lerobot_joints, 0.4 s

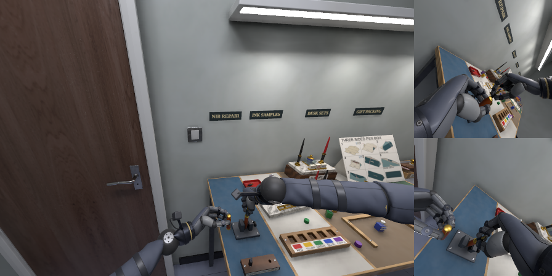R joints 103 61 -111 119 54 -63 75, 531 -254 114, 0 1 -100, 100 -9 0, 2, tips 16 37 124, 24 55 125, 6 53 125, -10 43 56, -22 42 51. L joints 39 16 -61 84 112 -17 17, 519 -163 106, -29 -96 -5, -96 29 0, 12, tips 15 -32 124, 21 -58 125, 4 -59 125, -13 -57 121, -27 -55 109. Torso joints 722. Base. Camera 141 -17 593, 92 -17 -36, -18 -98 0
{"right_j1.pos": 102.5, "right_j2.pos": 60.8, "right_j3.pos": -111.4, "right_j4.pos": 119.0, "right_j5.pos": 54.1, "right_j6.pos": -63.4, "right_j7.pos": 74.6, "right_grip.pos": 2, "right_thumb_x.pos": 15.6, "right_thumb_y.pos": 36.8, "right_thumb_z.pos": 124.0, "right_index_x.pos": 23.8, "right_index_y.pos": 54.8, "right_index_z.pos": 125.3, "right_middle_x.pos": 6.2, "right_middle_y.pos": 53.3, "right_middle_z.pos": 125.1, "right_ring_x.pos": -10.1, "right_ring_y.pos": 42.8, "right_ring_z.pos": 56.2, "right_little_x.pos": -22.1, "right_little_y.pos": 42.0, "right_little_z.pos": 51.3, "left_j1.pos": 39.3, "left_j2.pos": 15.7, "left_j3.pos": -60.5, "left_j4.pos": 84.3, "left_j5.pos": 112.4, "left_j6.pos": -16.6, "left_j7.pos": 16.9, "left_grip.pos": 12, "left_thumb_x.pos": 14.9, "left_thumb_y.pos": -31.7, "left_thumb_z.pos": 124.1, "left_index_x.pos": 20.8, "left_index_y.pos": -58.2, "left_index_z.pos": 125.1, "left_middle_x.pos": 4.1, "left_middle_y.pos": -58.8, "left_middle_z.pos": 125.1, "left_ring_x.pos": -13.1, "left_ring_y.pos": -56.6, "left_ring_z.pos": 121.1, "left_little_x.pos": -27.1, "left_little_y.pos": -55.3, "left_little_z.pos": 109.5, "t1.pos": 722.0, "forward.pos": 0.0, "left.pos": 0.0, "turn_left.pos": 0.0}

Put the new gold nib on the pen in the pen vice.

{"right_j1.pos": 100.7, "right_j2.pos": 44.5, "right_j3.pos": -109.6, "right_j4.pos": 111.7, "right_j5.pos": 61.3, "right_j6.pos": -95.6, "right_j7.pos": 122.6, "right_grip.pos": 0, "right_thumb_x.pos": 14.6, "right_thumb_y.pos": 47.8, "right_thumb_z.pos": 121.0, "right_index_x.pos": 22.9, "right_index_y.pos": 50.0, "right_index_z.pos": 123.4, "right_middle_x.pos": 5.9, "right_middle_y.pos": 46.6, "right_middle_z.pos": 121.9, "right_ring_x.pos": -10.6, "right_ring_y.pos": 42.6, "right_ring_z.pos": 56.0, "right_little_x.pos": -21.5, "right_little_y.pos": 41.2, "right_little_z.pos": 51.1, "left_j1.pos": 39.3, "left_j2.pos": 15.7, "left_j3.pos": -60.5, "left_j4.pos": 84.3, "left_j5.pos": 112.4, "left_j6.pos": -16.6, "left_j7.pos": 16.9, "left_grip.pos": 0, "left_thumb_x.pos": 15.5, "left_thumb_y.pos": -42.9, "left_thumb_z.pos": 121.0, "left_index_x.pos": 20.0, "left_index_y.pos": -50.2, "left_index_z.pos": 122.6, "left_middle_x.pos": 4.3, "left_middle_y.pos": -56.1, "left_middle_z.pos": 123.9, "left_ring_x.pos": -12.9, "left_ring_y.pos": -55.3, "left_ring_z.pos": 120.6, "left_little_x.pos": -27.0, "left_little_y.pos": -55.3, "left_little_z.pos": 109.5, "t1.pos": 721.8, "forward.pos": 0.0, "left.pos": 0.0, "turn_left.pos": 0.0}
